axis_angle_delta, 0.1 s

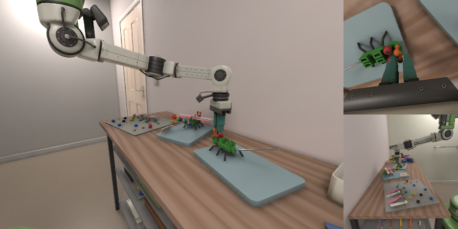R 834 -322 108, 1 0 -100, 37 93 0, 15. Base. Camera 306 -750 325, 54 81 -23, 83 -55 -1

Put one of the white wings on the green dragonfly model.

position: 0.0 0.6 2.7; rotation: -1.00 -0.04 0.01 0.1; gripper: 2.6
